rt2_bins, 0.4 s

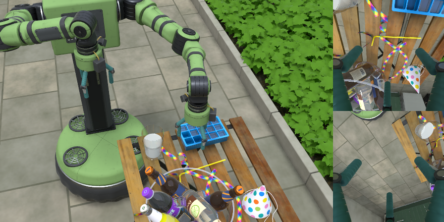R 477 -6 1059, 0 0 -100, 0 100 0, 102. L 629 307 881, 6 1 -100, -59 80 -3, 102. Camera 1401 -22 1862, -67 19 -72, 26 97 2

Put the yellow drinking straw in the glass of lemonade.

0 128 128 101 128 128 128 0 128 128 102 128 128 128 0
